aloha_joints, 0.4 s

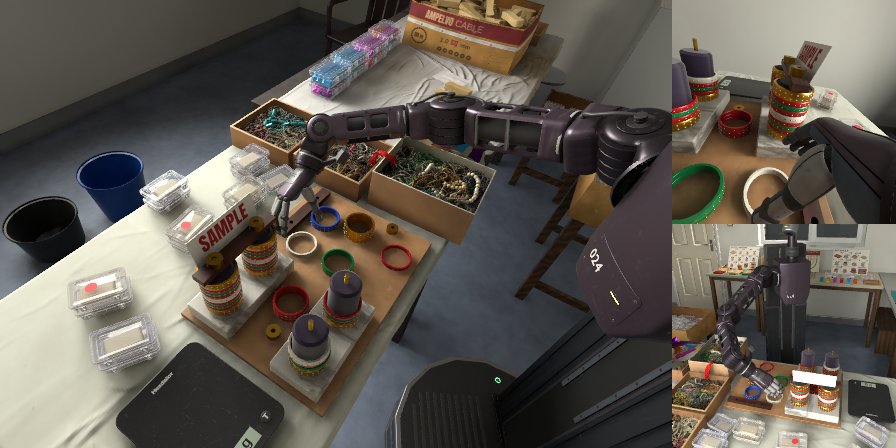R joints 62 45 -70 51 124 -63 -42, 565 -232 79, -25 42 -87, 79 61 6, 78, tips 13 -6 104, 18 84 106, 3 84 105, -11 85 102, -24 84 88. Torso joints 639. Base. Camera 497 326 693, -1 -68 -73, -99 -7 8
[1.083, 0.786, -1.219, 0.889, 2.171, -1.095, -0.734, 0.96, 0.013, -0.006, 0.104, 0.018, 0.084, 0.106, 0.003, 0.084, 0.105, -0.011, 0.085, 0.102, -0.024, 0.084, 0.088, 0.639, 0.000, 0.000, 0.000]

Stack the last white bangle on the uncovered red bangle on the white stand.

[1.052, 0.748, -1.202, 0.819, 2.175, -1.098, -0.790, 0.96, 0.013, -0.006, 0.104, 0.018, 0.085, 0.105, 0.003, 0.085, 0.105, -0.011, 0.085, 0.102, -0.024, 0.085, 0.088, 0.639, 0.000, 0.000, 0.000]
